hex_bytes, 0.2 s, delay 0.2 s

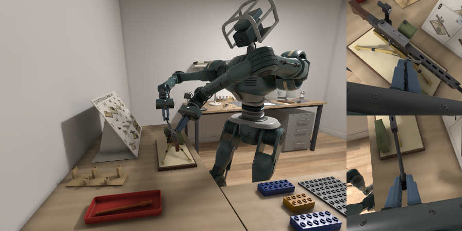R -51 243 911, 7 79 -61, -99 -2 -14, 11. L 18 241 705, -57 70 -43, -60 -1 80, 3. Base. Camera 345, -1 24 97, 100 4 0

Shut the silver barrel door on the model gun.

8AD7FE88A800800800FFF800800800800800800FF4800800800
